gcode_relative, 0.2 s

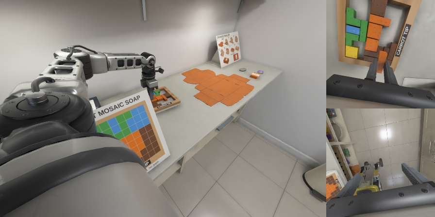R 366 -255 393, 0 0 -100, 0 -100 0, 110. L 411 532 90, 0 -1 -100, -21 -98 1, 18. Base. Head 49 42. Camera 95 63 499, 49 56 -67, 75 -66 0

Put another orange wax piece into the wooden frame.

T2 G91 G1 X31.1 Y-4.9 Z-3.0 A0.0 B0.0 C0.0 S0.0
